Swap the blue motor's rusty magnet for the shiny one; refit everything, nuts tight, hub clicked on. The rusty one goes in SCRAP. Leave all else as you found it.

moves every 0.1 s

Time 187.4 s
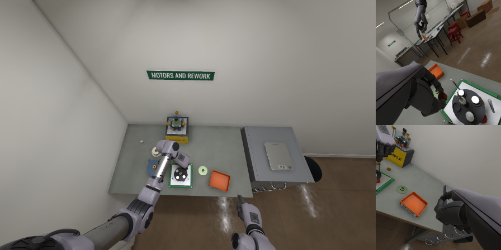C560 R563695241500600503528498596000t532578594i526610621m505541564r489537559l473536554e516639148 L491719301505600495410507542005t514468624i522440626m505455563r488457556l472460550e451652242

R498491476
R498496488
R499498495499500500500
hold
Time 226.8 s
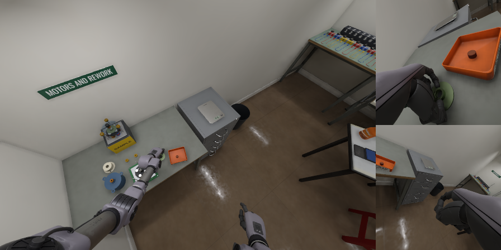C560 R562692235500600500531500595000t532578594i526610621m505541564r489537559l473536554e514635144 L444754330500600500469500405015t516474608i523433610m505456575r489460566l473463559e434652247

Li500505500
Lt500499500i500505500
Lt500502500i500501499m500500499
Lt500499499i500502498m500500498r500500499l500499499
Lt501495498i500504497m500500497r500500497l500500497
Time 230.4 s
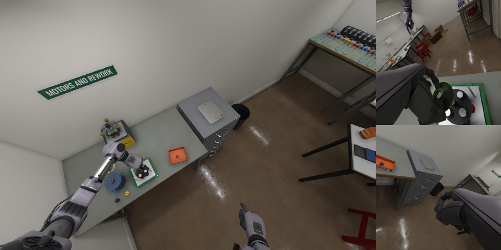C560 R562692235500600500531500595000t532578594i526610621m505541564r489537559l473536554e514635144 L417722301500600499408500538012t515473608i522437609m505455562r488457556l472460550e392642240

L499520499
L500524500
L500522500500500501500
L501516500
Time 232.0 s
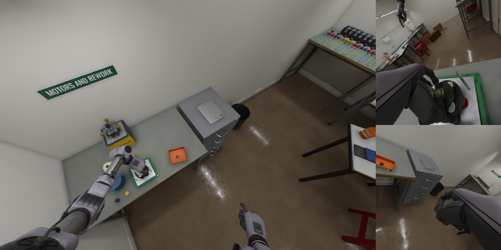C560 R562692235500600500531500595000t532578594i526610621m505541564r489537559l473536554e514635144 L417739300500600500408500538012t515473608i522437610m505455562r488457556l472460550e404645247

Lt500501500i500499500
hold
Lt500501500
Lt500501500i500499500
Lt500503500i500497500
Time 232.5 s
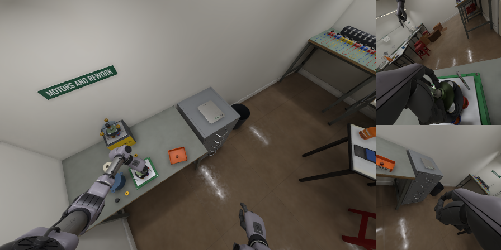C560 R562692235500600500531500595000t532578594i526610621m505541564r489537559l473536554e514635144 L417739300500600500408500538015t515475608i523435610m505455562r488457556l472460550e404645247

Lt500506500i501493500m500501503r500501503l500501503
Lt500504500i500495500m500501506r500501505l500501504
Lt500501500m500500507r500501506l500501504
Lm500500506r500501506l500501505
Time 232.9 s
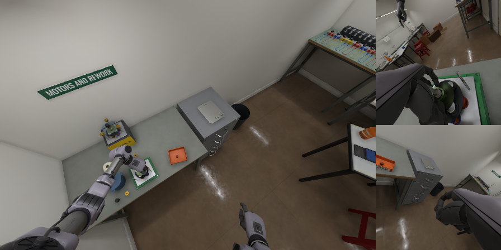C560 R562692235500600500531500595000t532578594i526610621m505541564r489537559l473536554e514635144 L417739300500600500408500538022t515479608i523429610m505456568r488459560l473461554e404645247

Lm500500506r500501505l500501504
Ll500501504
Lr500501502
L500499500
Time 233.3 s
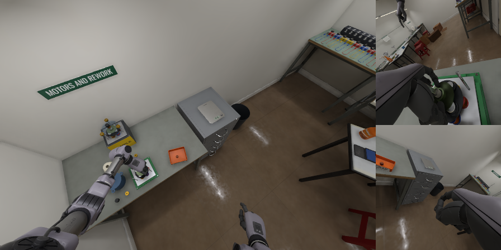C560 R562692235500600500531500595000t532578594i526610621m505541564r489537559l473536554e514635144 L417739300500600500408500538021t515479608i523429610m505456574r489460565l473462559e404645247

L500494500
L499489500
L499482500
L500476500
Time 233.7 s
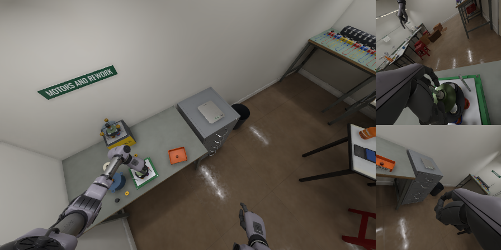C560 R562692235500600500531500595000t532578594i526610621m505541564r489537559l473536554e514635144 L417734300500600500408500538021t515479608i523429610m505456574r489460566l473462560e401645245

L500472500
L500473500
L500478500
L501485500
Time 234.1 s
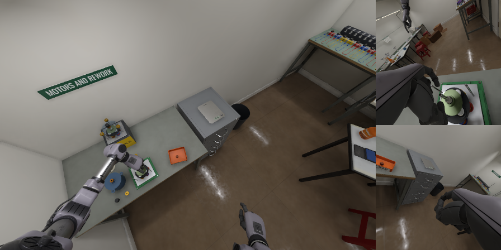C560 R562692235500600500531500595000t532578594i526610621m505541564r489537559l473536554e514635144 L416725300499600500408499538021t515479608i523429610m505456574r489460566l473462560e393642240

hold
L500498500
hold
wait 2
Lt500502504i500496505m500500504
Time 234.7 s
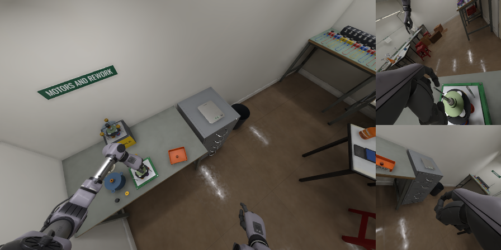C560 R562692235500600500531500595000t532578594i526610621m505541564r489537559l473536554e514635144 L417722300500600500408500538021t515479608i523429610m505456574r489460566l473462560e392642239

Lt500510512i501486513m500496522
Lt500523515i502474514m500472544
Lt500527510i502475508m500448543
Lt500522503i502482501m500446525
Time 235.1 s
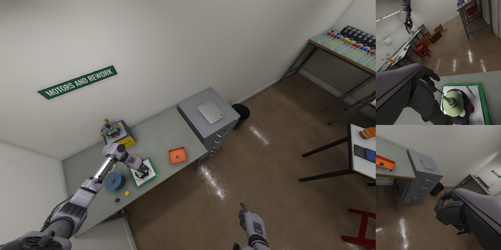C560 R562692235500600500531500595000t532578594i526610621m505541564r489537559l473536554e514635144 L417722300500600500408500538081t515505624i525399625m505418624r489460566l473462560e392642240

Lm500467506
Lm500485500
hold
Lt500501500m500497500
Lt502499501i501493497m500492499
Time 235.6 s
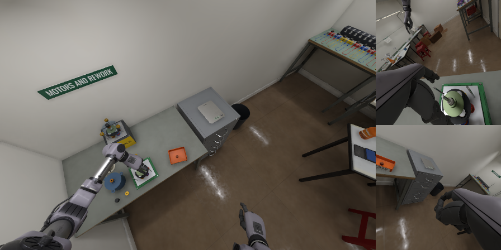C560 R562692235500600500531500595000t532578594i526610621m505541564r489537559l473536554e514635144 L417722300500600500408500538096t515512623i526396625m505394625r489460566l473462560e392642240

Li501488495m500481495
Lm500482495
Li501489494m500486495
Li501489493m500492497
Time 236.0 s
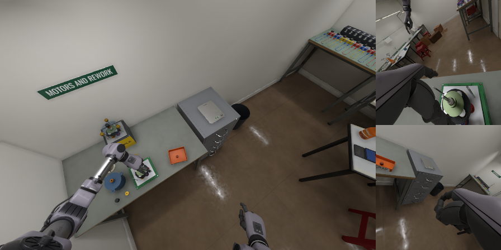C560 R562692235500600500531500595000t532578594i526610621m505541564r489537559l473536554e514635144 L417722300500600500408500538096t517510624i527384620m505374620r489460566l473462560e392642240

Li501489493m500496499
hold
Li501491493
hold
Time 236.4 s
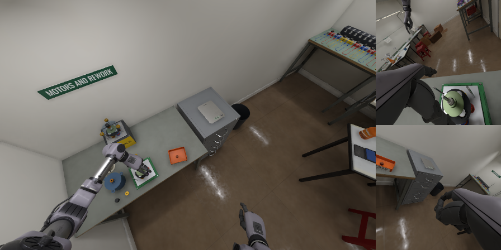C560 R562692235500600500531500595000t532578594i526610621m505541564r489537559l473536554e514635144 L417722300500600500408500538096t517510624i528377615m505370619r489460566l473462560e392642240

hold
L496500498500492500500i500497498
L490500496500482500500i500497498
L482501492500468500500i500497498
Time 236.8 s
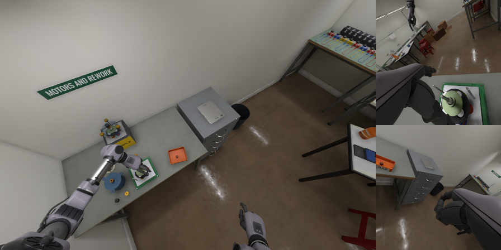C560 R562692235500600500531500595000t532578594i526610621m505541564r489537559l473536554e514635144 L415722300500600500404500527096t517510624i528372613m505370619r489460566l473462560e388640237

L478501490500458500500i500497497
L475501488500452499500i500497497
L475501488501449499500
L475501488501449500500
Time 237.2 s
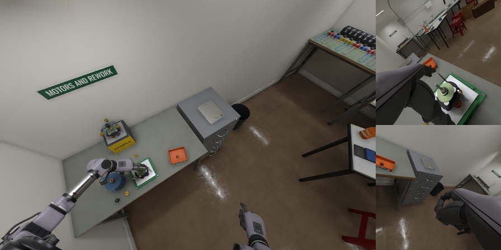C560 R562692235500600500531500595000t532578594i526610621m505541564r489537559l473536554e514635144 L405722295499600499407499464096t517510624i528372612m505370619r489460566l473462560e373628223

L476501488501452500500
L479501490501457500500
L481501491501461500500
L484501492501465500500
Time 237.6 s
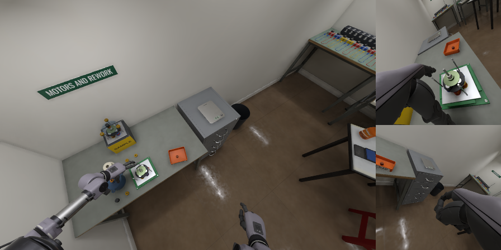C560 R562692234500600500531500595000t532578594i526610621m505541564r489537559l473536554e514635144 L396723291500600499445499416096t517510624i528372612m505370619r489460566l473462560e372624209

L483501492501466500500
L484501492501467501500
L485501492501467501500
L484501492501465501500
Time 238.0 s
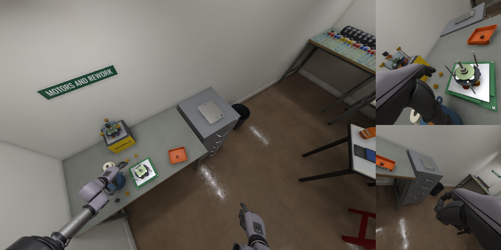C560 R562692235500600500531500595000t532578594i526610621m505541564r489537559l473536554e514635144 L389723288500600499490499400096t517510624i528372612m505370619r489460566l473462560e377626200

L482502492501462500500
L479501491501458500500
L478501490501456500500
L479501491500458501500
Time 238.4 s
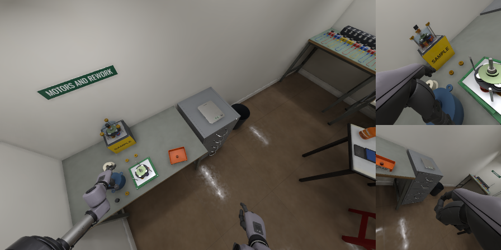C560 R562692235500600500531500595000t532578594i526610621m505541564r489537559l473536554e513635144 L381723284500600500545500411096t517510624i528372612m505370619r489460566l473462560e381628196

L484501493500466501500
L490500496500478500500
L495500497500488500500
L498500499
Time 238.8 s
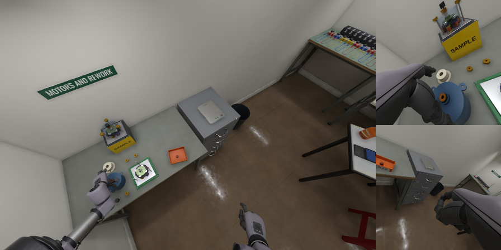C560 R562692235500600500531500595000t532578594i526610621m505541564r489537559l473536554e513635144 L376723282500600500574500432096t517510624i528372612m505370619r489460566l473462560e384631197

hold
hold
hold
L500501500
L501509500
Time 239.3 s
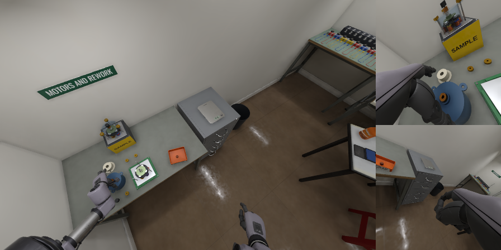C560 R562692235500600500531500595000t532578594i526610621m505541564r489537559l473536554e514635144 L376723282500600500574500433096t517510624i528372612m505370619r489460566l473462560e384631197

L502518499499499500500
L503527499
L501529500500499500500
L500525500
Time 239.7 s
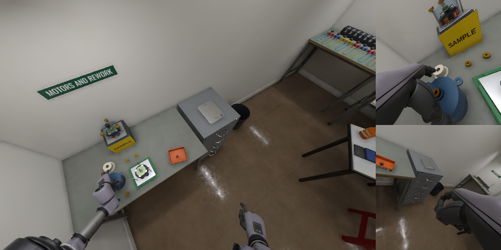C560 R562692235500600500531500595000t532578594i526610621m505541564r489537559l473536554e513635144 L377733282500600499575500434096t517510624i528372612m505370619r489460566l473462560e391637199

L500516500
L500508500
hold
L500500500
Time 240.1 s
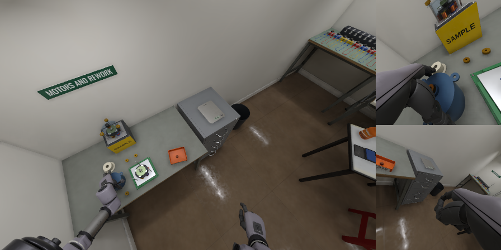C560 R562692235500600500531500595000t532578594i526610621m505541564r489537559l473536554e513635144 L377738282500600500575500434096t517510624i528372612m505370619r489460566l473462560e394639201

hold
Lt499494501i500504503m500507504
Lt498488502i499507505m500509504
Lt498478503i499508505m500509504
Lt499478502i499508505m500509504
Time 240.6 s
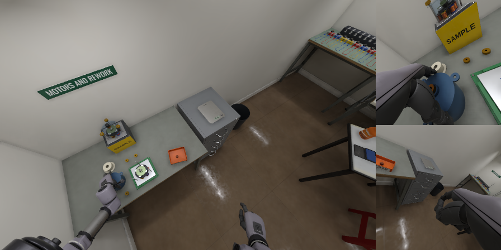C560 R562692235500600500531500595000t532578594i526610621m505541564r489537559l473536554e514635144 L377737282500600500575500434096t515502625i528377616m505378623r489460566l473462560e394639201

Lt500478500i499508504m500509503
Lt499478499
Lt498478499i499508504
hold
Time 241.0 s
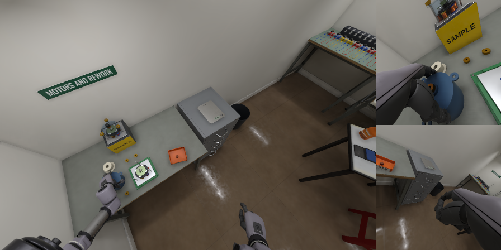C560 R562692235500600500531500595000t532578594i526610621m505541564r489537559l473536554e514635144 L377737282500600500575500434096t512495626i528379617m505378623r489460566l473462560e394639201

hold
Lt503480500m500511504
Lt505480500
hold
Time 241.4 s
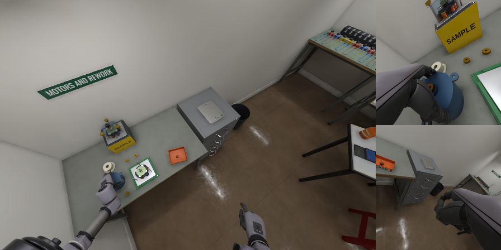C560 R562692235500600500531500595000t532578594i526610621m505541564r489537559l473536554e514635144 L377737282500600500575500434096t513495626i528379617m505378623r489460566l473462560e394639201

hold
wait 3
L500499500
L500495500
L500491500
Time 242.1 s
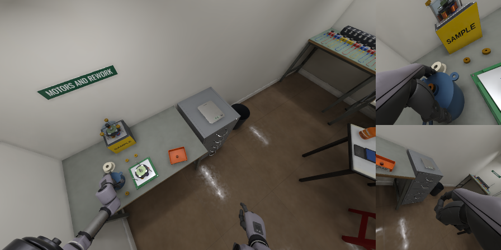C560 R562692235500600500531500595000t532578594i526610621m505541564r489537559l473536554e513635144 L377737282500600500575500434096t515495626i528379617m505378623r489460566l473462560e393639201

L500488501
L500487500
L500484500
L499481500
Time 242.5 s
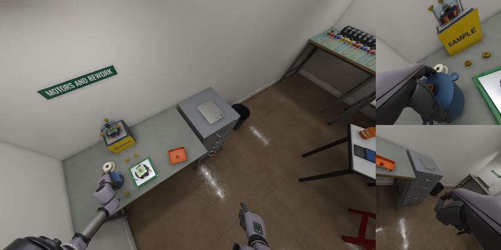C560 R562692235500600500531500595000t532578594i526610621m505541564r489537559l473536554e514635144 L377732282500600500575500434096t515495626i528379617m505378623r489460566l473462560e390636199

L499482501
L500486500
L500492500
hold
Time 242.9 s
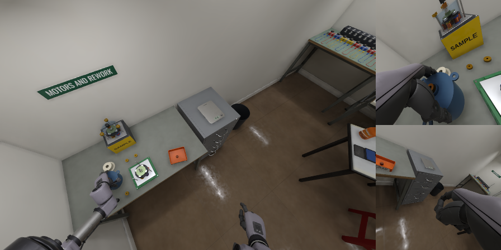C560 R562692234500600500531500595000t532578594i526610621m505541564r489537559l473536554e514635144 L377726282500600500575500434096t515495626i528379617m505378623r489460566l473462560e387633197

hold
hold
L500492500500503500500
L500482500500506500500
L499468501500510500500
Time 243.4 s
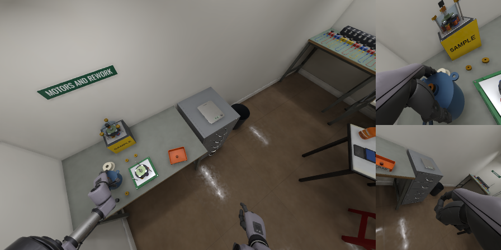C560 R562692235500600500531500595000t532578594i526610621m505541564r489537559l473536554e513635144 L377723282500600500572500431096t515495626i528379617m505378623r489460566l473462560e384631196

L503459502500513500500
L514453506500519500500
L528455510500523500500
L543467514500524500500
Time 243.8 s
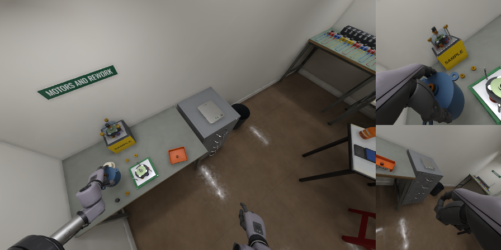C560 R562692235500600500531500595000t532578594i526610621m505541564r489537559l473536554e514635144 L383705284500600500552500415096t515495626i528379617m505378623r489460566l473462560e370616197

L551483517500522500500
L557494519500520499500
L557498520500519499500
L551502518500518500500
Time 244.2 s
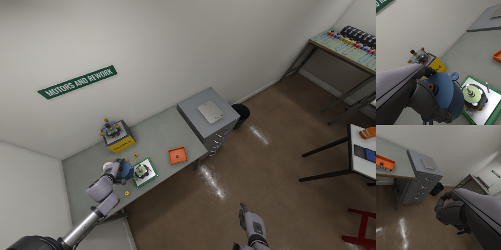C560 R562692235500600500531500595000t532578594i526610621m505541564r489537559l473536554e513635144 L405701291500600499526499403096t515495626i528379617m505378623r489460566l473462560e384629194

L542505514500516500500
L528508509500512500500
L515508505500508500500
L505505502
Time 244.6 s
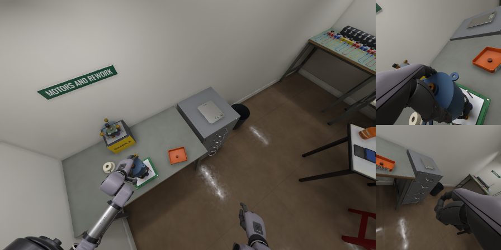C560 R562692235500600500531500595000t532578594i526610621m505541564r489537559l473536554e513635144 L418704295500600499508499400096t515495626i528379617m505378623r489460566l473462560e398639194

L501501501
hold
L500499500501500500500
hold
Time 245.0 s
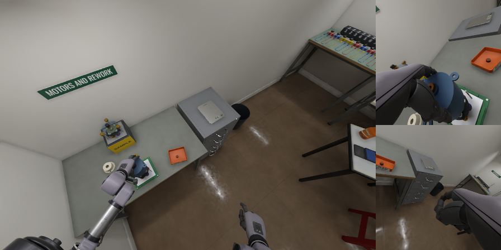C560 R562692235500600500531500595000t532578594i526610621m505541564r489537559l473536554e513635144 L418705296500600499507499400096t515495626i528379617m505378623r489460566l473462560e399640194

hold
hold
L499508501
L498517502500500499500
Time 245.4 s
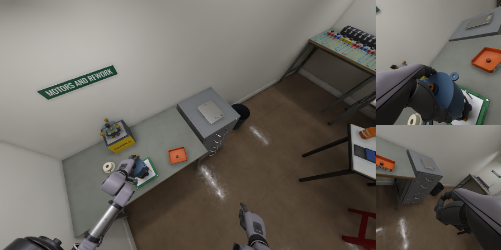C560 R562692235500600500531500595000t532578594i526610621m505541564r489537559l473536554e514635144 L418706296500600500507500400096t515495626i528379617m505378623r489460566l473462560e399640194

L499527502
L499533501
L500534500
L500529500
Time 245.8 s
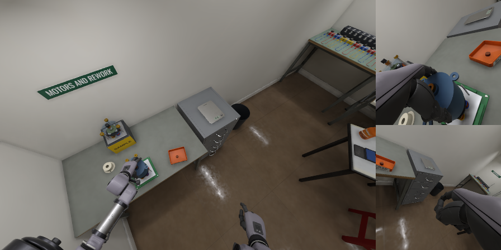C560 R562692234500600500531500595000t532578594i526610621m505541564r489537559l473536554e513635144 L418719296501600499507499400096t515495626i528379617m505378623r489460566l473462560e404643197

L500523500
L500518500
L500515500
L500515500
